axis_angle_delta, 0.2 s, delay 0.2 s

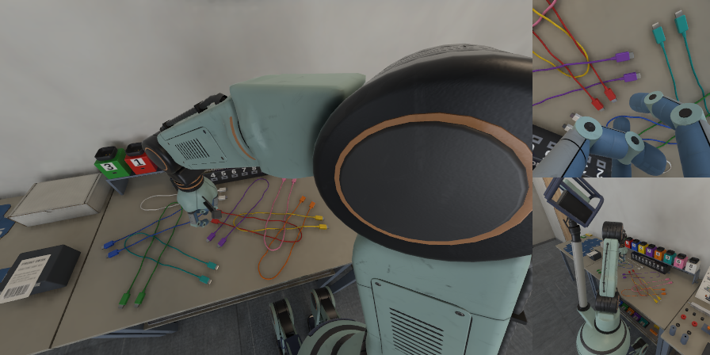R 352 295 182, 0 -1 -100, -1 100 -1, 26, tips 0 28 102, 15 9 147, -15 9 147. Base. Camera 58 191 644, 64 -16 -75, -24 -97 0

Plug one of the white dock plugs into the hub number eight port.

position: 11.5 0.3 -3.0; rotation: -0.68 -0.09 0.73 15.8; gripper: 2.6; thumb: 0.0 0.0 0.0; index: 0.0 0.0 0.0; middle: 0.0 0.0 0.0
base: 0.0 0.0 0.0
